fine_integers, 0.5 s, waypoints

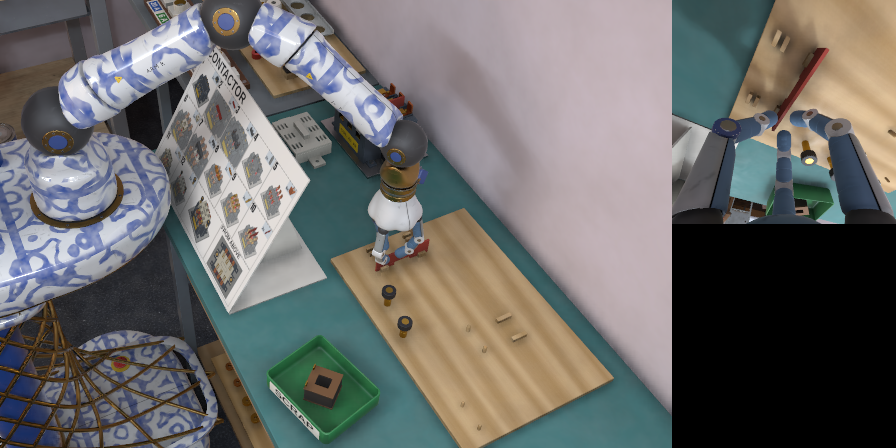R 525 -310 909, 0 -1 -100, 1 -100 1, 18, tips 0 -17 147, 15 8 146, -15 9 146. Base. Camera -57 -1099 2006, 35 59 -73, 88 -47 4
52459,-30983,90916,31303,203,-13,1806,0,-1729,14671,1462,811,14630,-1479,856,14646,0,0,0

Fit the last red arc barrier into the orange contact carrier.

52433,-30961,89381,31301,201,6,1823,0,-1686,14601,1422,783,14632,-1501,869,14653,3,-1,-1
